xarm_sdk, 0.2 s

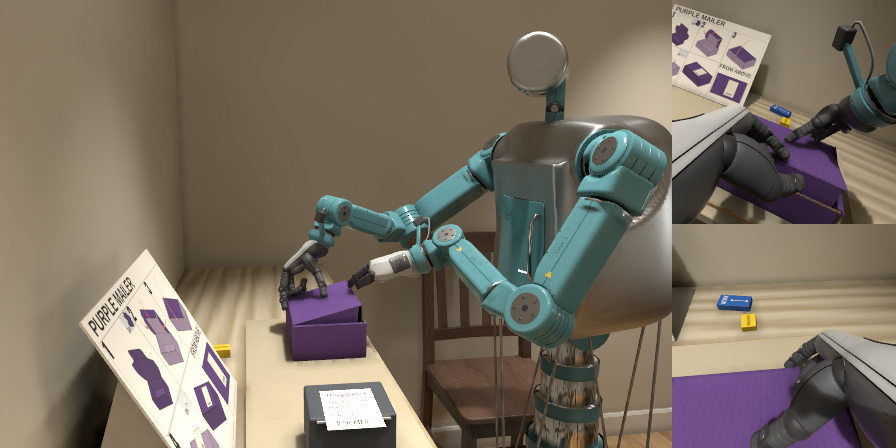R 593 -107 100, -5 60 -80, 82 -43 -37, 59, tips 12 -4 124, 15 95 125, 7 44 74. L 466 -94 137, 47 -70 -54, -82 -57 1, 13, tips 16 -29 124, 15 -70 126, 6 -44 74. Base. Camera 716 1152 456, -15 -98 -15, -99 16 0
right.set_servo_cartesian([593.1, -106.7, 99.9, -155.1, -28.2, 49.9])
right.set_gripper_position(522)
right.move_thumb(12.1, -4.3, 123.7)
right.move_index(14.8, 95.4, 125.2)
right.move_middle(6.6, 43.9, 73.9)
left.set_servo_cartesian([465.6, -93.5, 136.9, 179.3, -57.4, -54.9])
left.set_gripper_position(113)
left.move_thumb(15.5, -29.2, 124.3)
left.move_index(14.6, -69.7, 125.9)
left.move_middle(6.5, -44.1, 74.0)
base.move(0.0, 0.0, 0.0)

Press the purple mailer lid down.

right.set_servo_cartesian([593.1, -106.6, 98.8, -155.5, -28.2, 50.2])
right.set_gripper_position(527)
right.move_thumb(7.0, -5.1, 122.6)
right.move_index(14.7, 94.4, 125.2)
right.move_middle(6.6, 44.0, 73.4)
left.set_servo_cartesian([496.3, -86.6, 141.2, 179.6, -55.1, -55.7])
left.set_gripper_position(126)
left.move_thumb(15.5, -28.5, 124.1)
left.move_index(14.1, -70.0, 126.3)
left.move_middle(6.5, -44.0, 74.0)
base.move(-0.1, 0.0, 0.0)
